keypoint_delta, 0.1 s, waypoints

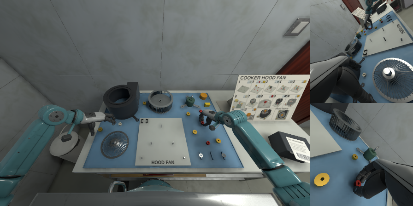R 311 581 346, 0 100 0, -20 0 98, 18, tips 16 30 124, 24 61 126, 6 64 125. L -274 501 267, 0 100 0, -78 0 -62, 96, tips 15 12 123, 21 -106 124, 4 -106 125. Base. Head 0 49. Camera 1405, 0 75 66, 100 0 0

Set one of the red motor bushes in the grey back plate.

R500502498498501510502500494t500504500i500494499m500496500 L500500500500500499499500501 B500500500 E499501
